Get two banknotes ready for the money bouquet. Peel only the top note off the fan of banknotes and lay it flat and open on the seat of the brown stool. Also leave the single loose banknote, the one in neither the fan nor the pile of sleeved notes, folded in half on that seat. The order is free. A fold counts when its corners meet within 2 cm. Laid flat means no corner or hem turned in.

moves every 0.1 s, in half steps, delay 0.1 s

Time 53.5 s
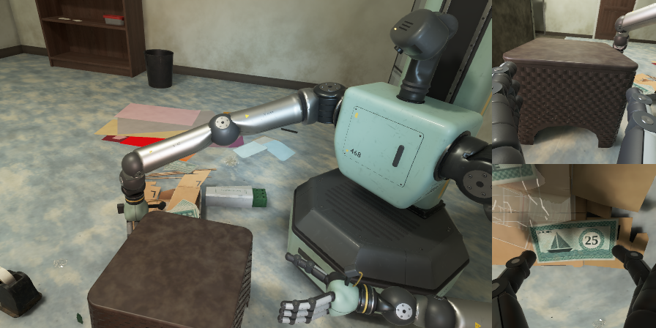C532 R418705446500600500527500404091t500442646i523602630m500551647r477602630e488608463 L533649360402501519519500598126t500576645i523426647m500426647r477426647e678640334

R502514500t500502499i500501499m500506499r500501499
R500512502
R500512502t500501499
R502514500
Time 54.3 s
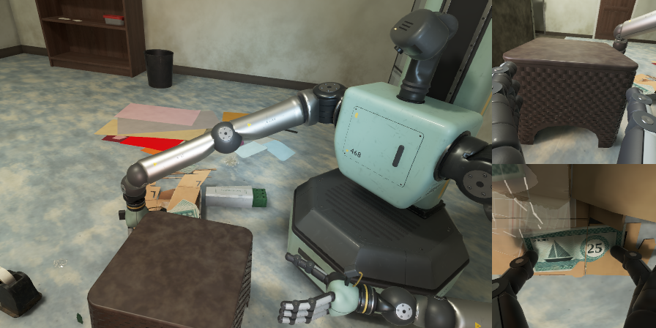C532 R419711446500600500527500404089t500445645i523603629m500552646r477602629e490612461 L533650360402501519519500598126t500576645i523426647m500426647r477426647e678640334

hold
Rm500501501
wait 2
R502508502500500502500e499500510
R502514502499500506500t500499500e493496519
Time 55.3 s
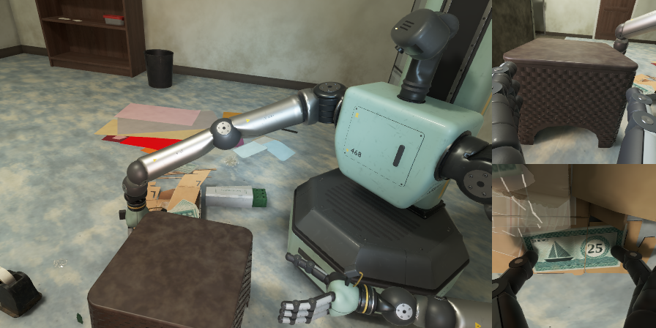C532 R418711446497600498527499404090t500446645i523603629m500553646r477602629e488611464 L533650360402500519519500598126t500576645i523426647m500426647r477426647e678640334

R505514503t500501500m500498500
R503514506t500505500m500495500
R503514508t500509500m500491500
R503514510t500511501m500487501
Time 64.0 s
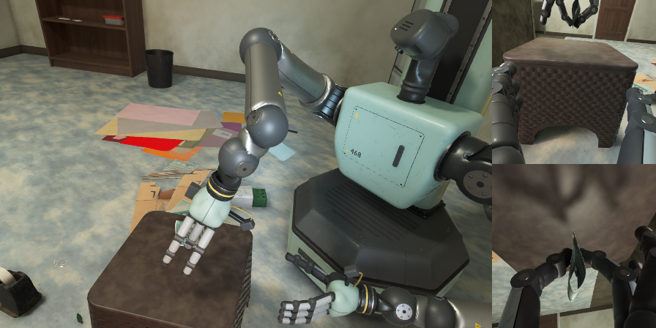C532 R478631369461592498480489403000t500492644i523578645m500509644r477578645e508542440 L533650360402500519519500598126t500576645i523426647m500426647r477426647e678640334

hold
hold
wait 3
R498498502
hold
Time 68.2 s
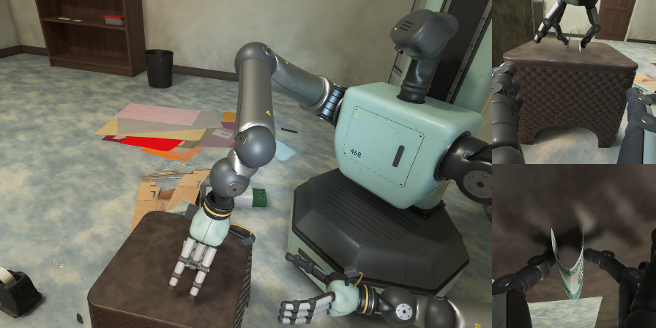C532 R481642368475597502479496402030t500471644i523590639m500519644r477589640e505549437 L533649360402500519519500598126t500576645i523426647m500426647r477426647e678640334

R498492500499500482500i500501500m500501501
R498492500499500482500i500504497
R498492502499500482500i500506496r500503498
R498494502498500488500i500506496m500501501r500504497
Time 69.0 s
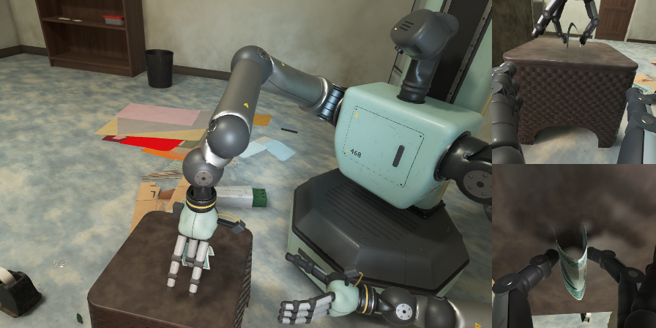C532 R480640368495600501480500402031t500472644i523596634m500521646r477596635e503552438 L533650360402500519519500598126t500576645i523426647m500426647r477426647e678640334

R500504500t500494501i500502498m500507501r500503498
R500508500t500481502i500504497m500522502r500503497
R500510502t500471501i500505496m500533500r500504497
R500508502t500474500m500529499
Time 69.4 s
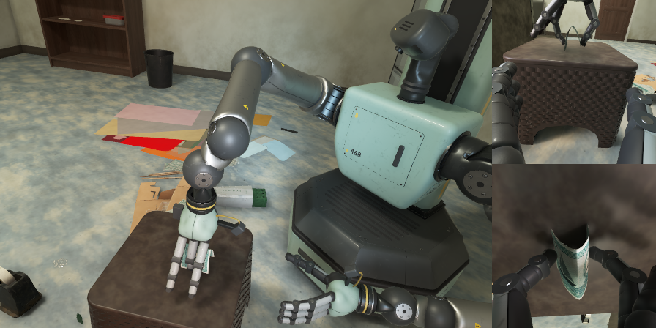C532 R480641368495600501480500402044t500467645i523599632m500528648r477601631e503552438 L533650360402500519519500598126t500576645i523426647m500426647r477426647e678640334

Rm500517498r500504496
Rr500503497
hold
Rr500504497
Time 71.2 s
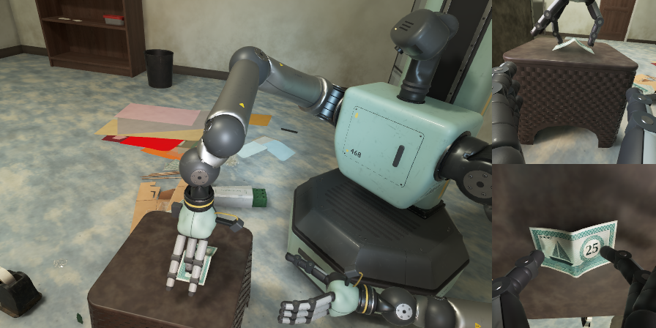C532 R480641369498600500480500402067t500454645i523603629m500539647r477603629e502552440 L533650360402500519519500598126t500576645i523426647m500426647r477426647e678640334

R501500504t500501500i500498502m500492499r500498502
Rt500501500i500500499m500499500r500499500
Rt500505500
R502498502t500505500r500501499
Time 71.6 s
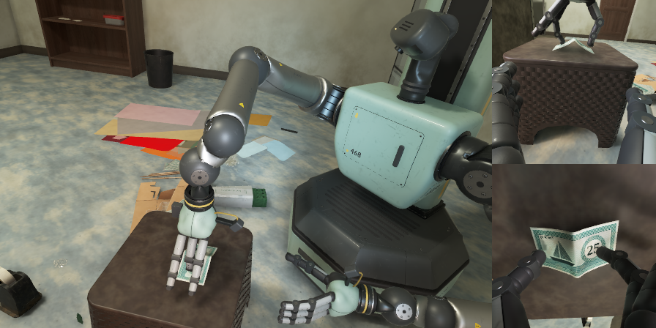C532 R480641370498600500480500402061t500457645i523602630m500535646r477601630e502552440 L533650360402500519519500598126t500576645i523426647m500426647r477426647e678640334

Rt500501500i500502498m500498500
Rt500504500i500502499m500492499r500499501
Rt500501500i500504497m500501500r500500501
R500500502t500501500m500499500
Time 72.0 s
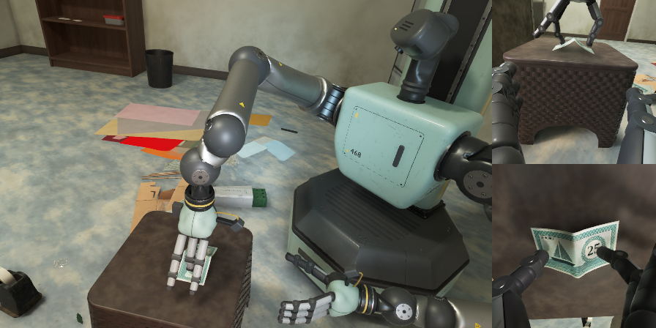C532 R480641370498600500480500402057t500460645i523599632m500534646r477603629e502552440 L533650360402500519519500598126t500576645i523426647m500426647r477426647e678640334

R500504502t500504500m500498501
R500508502t500507500m500493500
R500508500t500511500m500490500
R500508500t500512500m500489500
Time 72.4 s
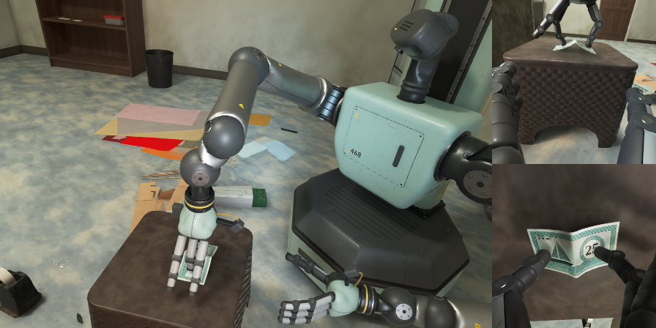C532 R480642370498600500480500402050t500463645i523601631m500531647r477603629e501553440 L533650360402500519519500598126t500576645i523426647m500426647r477426647e678640334

Rt500512500m500495500
Rt500505500m500495500
Rt500506500m500496500
Rt500502499m500497499
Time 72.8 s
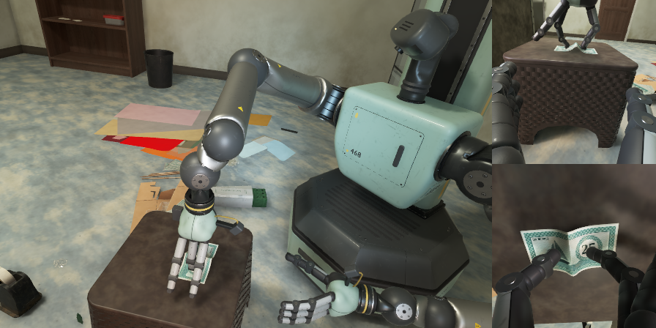C532 R480643370498600500480500402030t500475645i523601631m500522647r477603629e501554440 L533650360402500519519500598126t500576645i523426647m500426647r477426647e678640334

Rt500506498i500499500m500492497r500497503
Rt500509497i500496503m500488496r500494505
Ri500495504m500488497
R500496502t500503499m500496499
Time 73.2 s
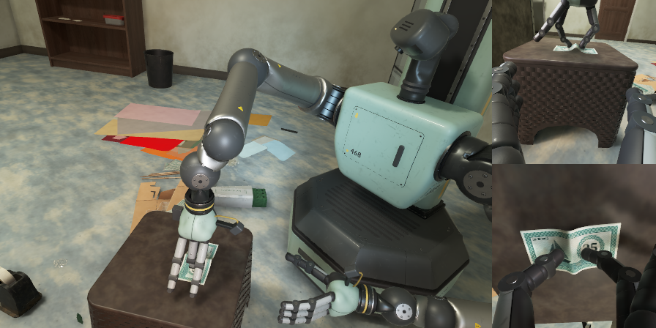C532 R480643370498600500480500402013t500482643i523596635m500512644r477599632e501554440 L533650360402500519519500598126t500576645i523426647m500426647r477426647e678640334

R501492504t500489502i500503498m500514503r500502499
R501490504t500476503m500529504r500505496
R500490502t500475502i500510491m500530503r500505495
R501492504i500508493e504490501
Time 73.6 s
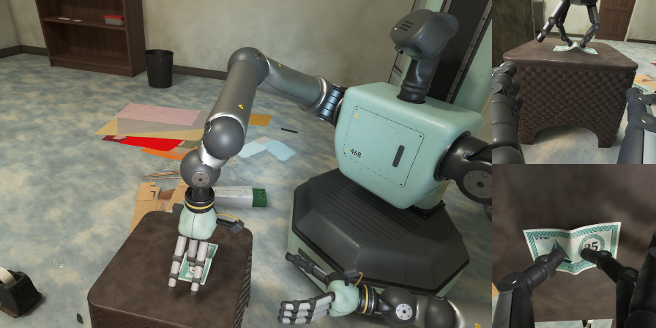C532 R480642370498600500480500402029t500475644i523595636m500521646r477599632e501553441 L533650360402500519519500598126t500576645i523426647m500426647r477426647e678640334

Ri500507494r500502498
R503496504i500503498
Ri500504497
R500498502
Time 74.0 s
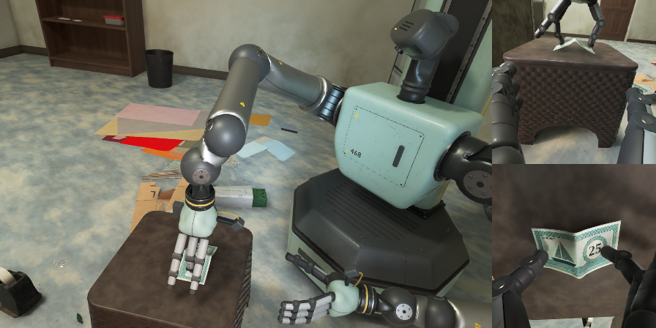C532 R481641371498600500480500402065t500458645i523601631m500541647r477603629e501551441 L533650360402500519519500598126t500576645i523426647m500426647r477426647e678640334

Ri500501499
Ri500501499
R500502498
R499508494500500498500
R499512494
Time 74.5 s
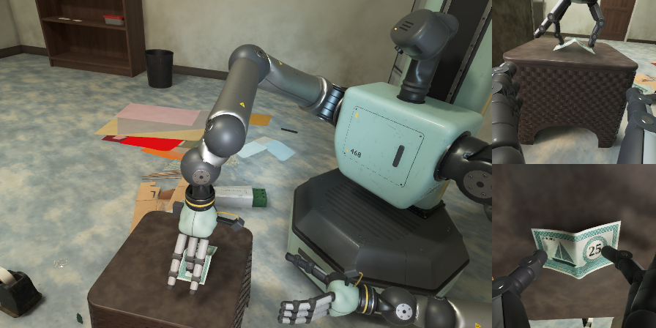C532 R481642370498600500480500402066t500457645i523601630m500541647r477603629e502552440 L533650360402500519519500598126t500576645i523426647m500426647r477426647e678640334

R497514496
R500512500
R500512502
R500514502
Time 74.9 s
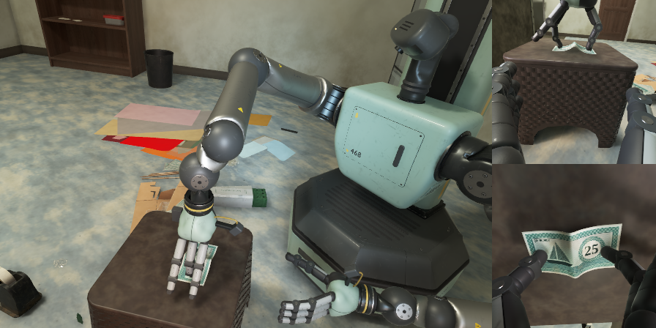C532 R480644369498600500480499402065t500457645i523601630m500540646r477603629e501553440 L533649360402500519519500598126t500576645i523426647m500426647r477426647e678640334

hold
Rm500502501
Rm500503501
Ri500501499m500501501
Rt500504500m500497501
R501514506t500507500m500495501
R501514508t500511500
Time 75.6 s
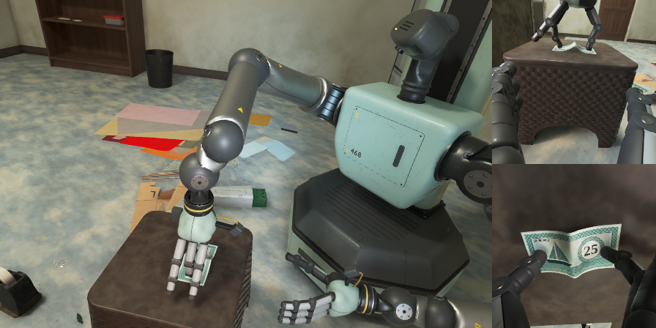C532 R480644369498600500481499402065t500458645i523601631m500540646r477603629e501554440 L533649360402500519519500598126t500576645i523426647m500426647r477426647e678640334

R501514508t500511500
Rt500505500
R501514506t500505500
Rt500505500
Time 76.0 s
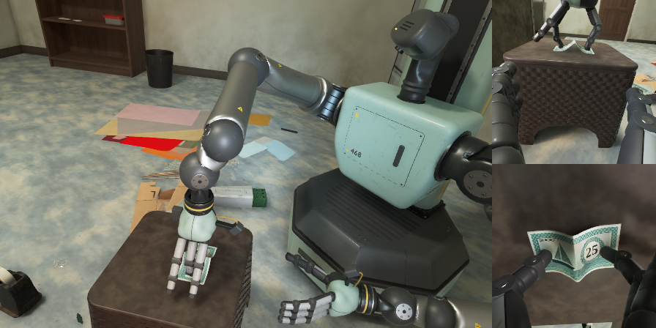C532 R480644370498600500480499402058t500464645i523601631m500539646r477603629e501553440 L533649360402500519519500598126t500576645i523426647m500426647r477426647e678640334

hold
hold
R502508502t500502500m500495500
R502504502
R500500500m500495500
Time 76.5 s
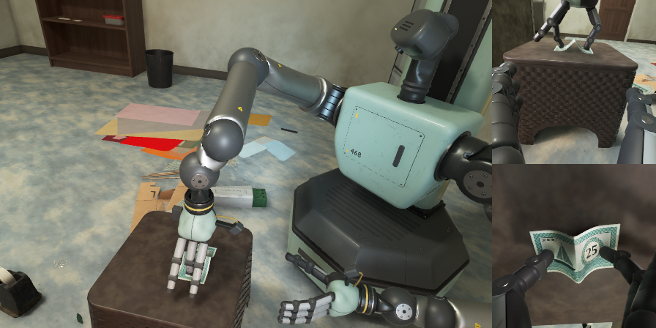C532 R480644370498600500480500402054t500466645i523601631m500537646r477603629e501553440 L533650360402500519519500598126t500576645i523426647m500426647r477426647e678640334

R500496500m500495500
Rm500495500
Rt500503500r500499501
Rt500507499i500499500m500492499r500496503
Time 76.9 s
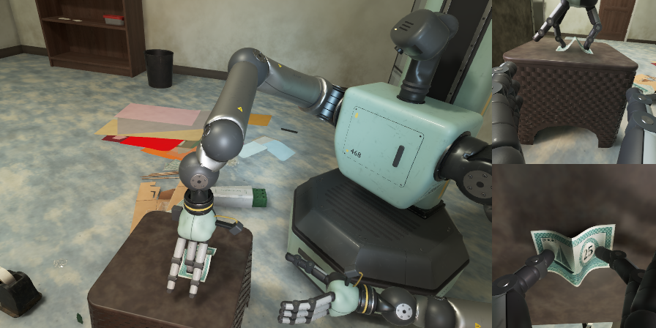C532 R480644370499600500480500402048t500467645i523601631m500533646r477603629e501553440 L533649360402500519519500598126t500576645i523426647m500426647r477426647e678640334

Rt500511498i500496503m500488498r500494505
Ri500494505m500489498r500494505
Rt500509498i500495504m500490498r500494505
R500496500t500508499i500496503m500492499r500494505
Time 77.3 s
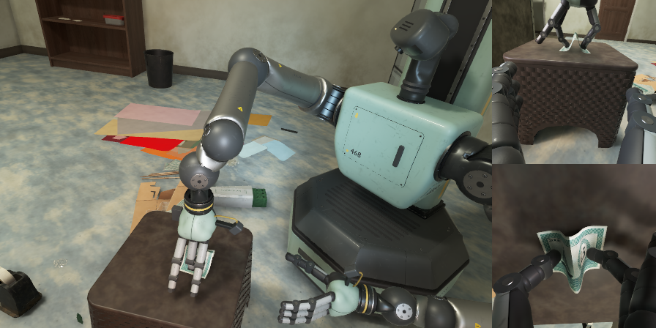C532 R480644370499600500480500402026t500477643i523593637m500520644r477596634e501553440 L533649360402500519519500598126t500576645i523426647m500426647r477426647e678640334

R500494500t500507499m500493499r500493505
R500492502t500506499i500497502m500494499r500493504
R500492502t500506500m500495499r500493504
R500494502t500505500m500496499r500493504
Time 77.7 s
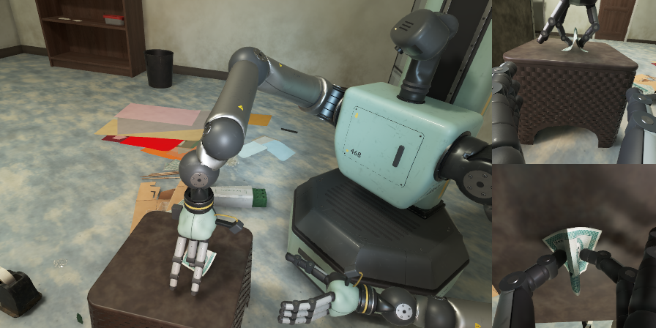C532 R480642370499600500480500402013t500483642i523590640m500514643r477588640e502553440 L533650360402500519519500598126t500576645i523426647m500426647r477426647e678640334

R500494500t500505500i500499501m500496500r500493504
R500492500t500504500i500498501m500496500r500493504
R500492502t500504500i500499500m500496500
R500492502t500504499m500496499r500496502
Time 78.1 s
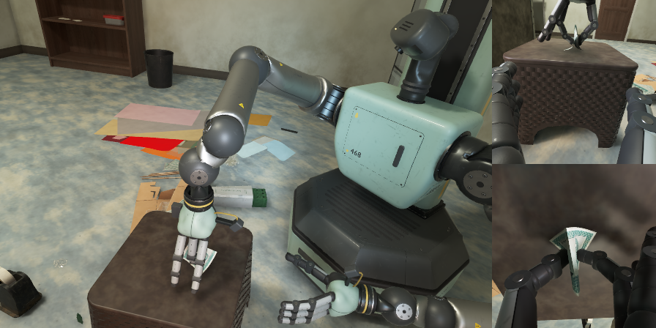C532 R480641370499600500480500402003t500488642i523587641m500509643r477581644e502552440 L533650360402500519519500598126t500576645i523426647m500426647r477426647e678640334

R500492500t500504499m500496499
R502492500t500504499m500496499r500499500
R500494502r500499500
R500494502
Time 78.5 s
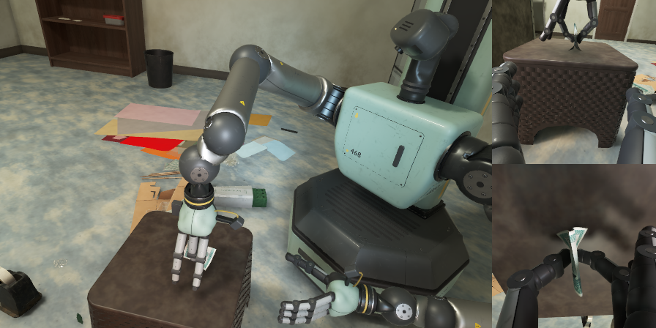C532 R481640370499600500480500402000t500490642i523583643m500508643r477578645e502551440 L533649360402500519519500598126t500576645i523426647m500426647r477426647e678640334

Rt500504499m500495499
hold
R500498500t500505499
Rm500494498
Rt500506498
Rt500505498i500508495m500495498r500501499
R500496502t500495500i500507496m500504500r500509496
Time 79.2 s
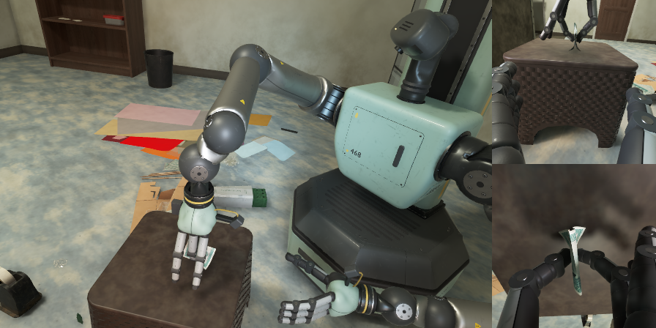C532 R480639370499600500480500402000t500491643i523583643m500508644r477577645e502551440 L533650360402500519519500598126t500576645i523426647m500426647r477426647e678640334

R500494502t500482502i500512492m500518503r500517491
R500494500t500474502i500514489m500526503r500518489
R500494500t500478501r500516488
Ri500506495
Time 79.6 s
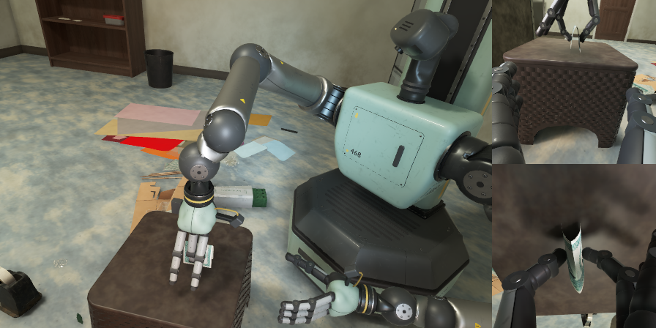C532 R480639370499600500480500402034t500474645i523597634m500526647r477594636e503551440 L533650360402500519519500598126t500576645i523426647m500426647r477426647e678640334

R500496502i500504497r500507495
hold
hold
Ri500501499
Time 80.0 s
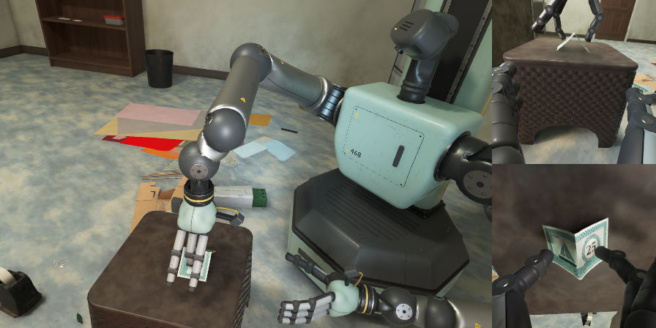C532 R480638370499600500480500402051t500465645i523602630m500534647r477603629e503551440 L533650360402500519519500598126t500576645i523426647m500426647r477426647e678640334

hold
Ri500502498
hold
Rt500502500m500497500
R500500498t500505500m500495500
R500500498498498500500i500502498m500495500
R500500498498496500500t500505500m500494500
R498500498500496500500t500505500m500494500
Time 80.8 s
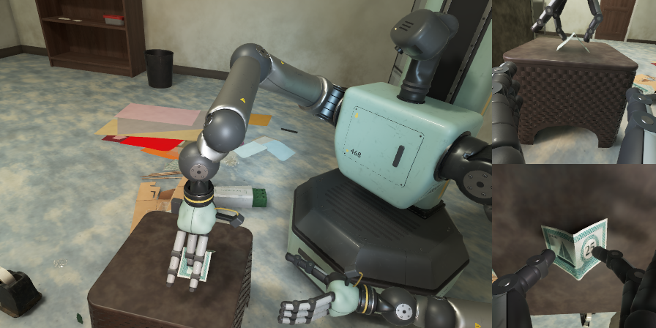C532 R480638370499600500481500402044t500468645i523601631m500529647r477603629e502551440 L533650360402500519519500598126t500576645i523426647m500426647r477426647e678640334

Rt500505500m500494500
Rt500505500m500494500
Rt500505500m500494500
Rt500505500m500494500
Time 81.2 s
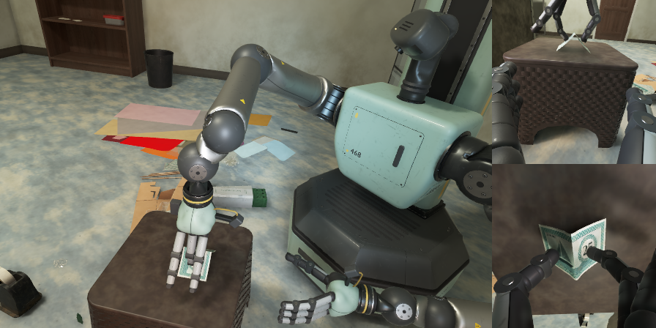C532 R480639369499600500483500402031t500473645i523600631m500522647r477603629e503551439 L533650360402500519519500598126t500576645i523426647m500426647r477426647e678640334

Rt500505500m500494500
Rt500505500m500494500
R500496502t500505500m500494500
Rt500505500m500494500
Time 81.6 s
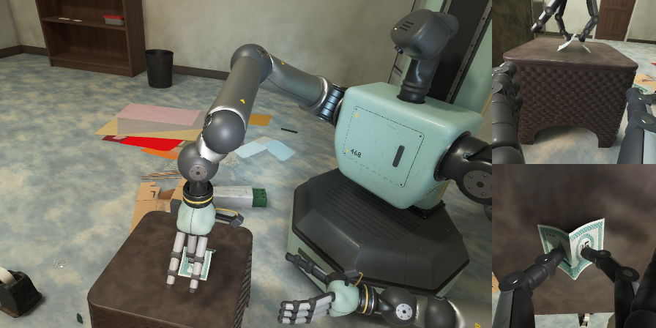C532 R480639369499600500483500402019t500479645i523600631m500515647r477603629e503551439 L533650360402500519519500598126t500576645i523426647m500426647r477426647e678640334

R502494500t500505500m500494500
R502494500t500505500m500494500
R500494500t500505500m500494499
Rt500505500m500494499
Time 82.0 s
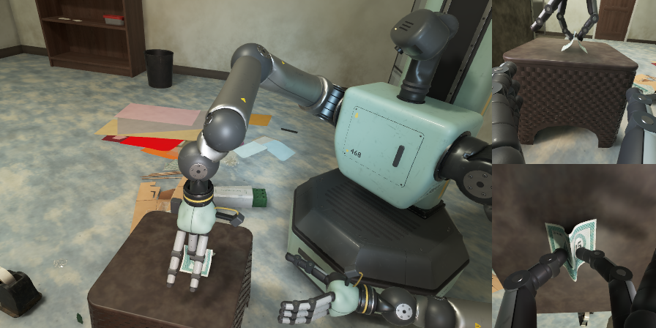C532 R480638369499600500483500402007t500484645i523600631m500509647r477603629e503551439 L533650360402500519519500598126t500576645i523426647m500426647r477426647e678640334

R500496502t500505500m500494500
Rt500505500m500495500
Rt500505500m500495500
Rt500506499
Rt500503499m500497499
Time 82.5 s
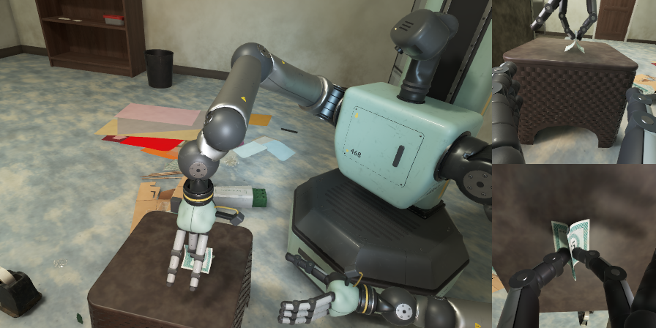C532 R480637369499600500483500402000t500488646i523600631m500505648r477603629e503550440 L533650360402500519519500598126t500576645i523426647m500426647r477426647e678640334

Rt500507497i500502499m500491496r500499501
Rt500510496i500499501m500486493r500494505
Rt500512494i500495504m500483491
Rt500512495i500494505r500494505
R500484500i500494505r500494505
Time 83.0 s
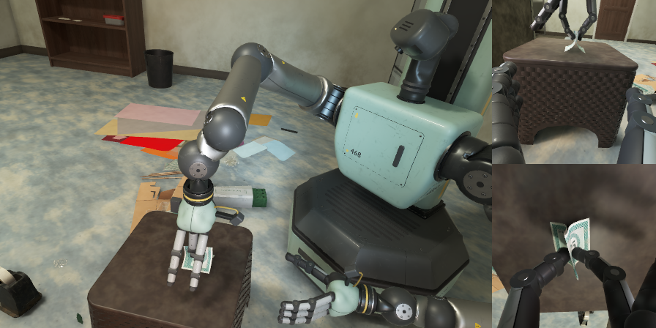C532 R480637369499600500483500402000t500488646i523598633m500504648r477598633e503550440 L533650360402500519519500598126t500576645i523426647m500426647r477426647e678640334

R500466498i500494505r500494505
R498460488i500493505r500493505
R497468480r500494504
R496480484
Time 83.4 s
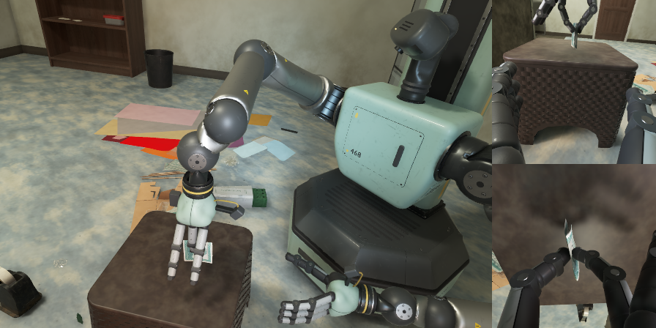C532 R480631367499600500483500401000t500488646i523591639m500504648r477591639e507548436 L533649360402500519519500598126t500576645i523426647m500426647r477426647e678640334

R497490494i500497502r500496502
Rr500496502
Rr500496502
Rr500495502
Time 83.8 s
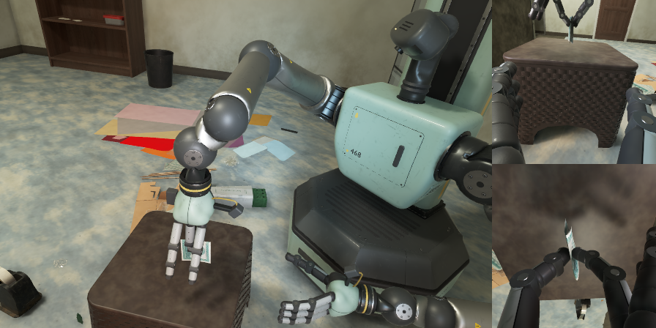C532 R479629366499600500483500402000t500488646i523588641m500504648r477585642e508548435 L533650360402500519519500598126t500576645i523426647m500426647r477426647e678640334

R500502500492498501500r500495502
R499504496482498503500r500495502
R499504496472500504500r500496502
R499504492466500505500e450506584
